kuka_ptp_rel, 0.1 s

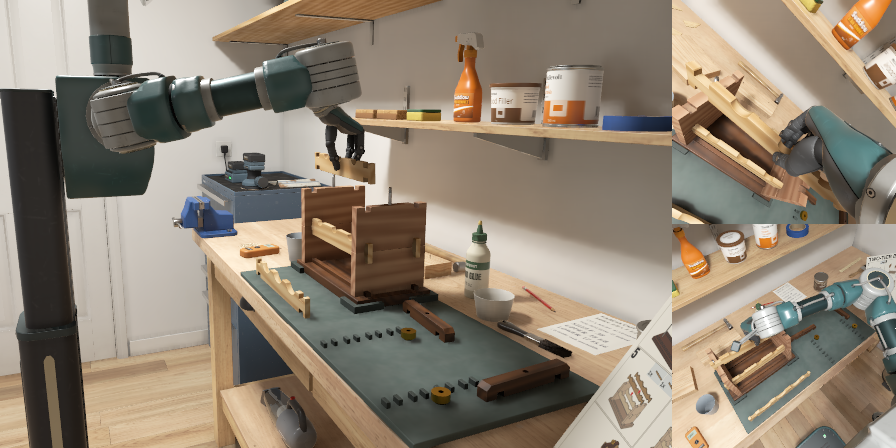R joints 104 29 -92 108 68 -80 75, 547 19 315, 0 0 -100, 99 11 0, 8, tips 16 33 124, 21 56 126, 4 55 125, -12 51 122, -28 52 109. Torso joints 807. Base. Camera -15 -1171 448, 41 89 -21, 91 -42 1

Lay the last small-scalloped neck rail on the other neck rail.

PTP_REL {A1 -0.77, A2 -0.82, A3 -0.52, A4 0.15, A5 -1.22, A6 0.09, A7 1.06}
GRIP(0.0)
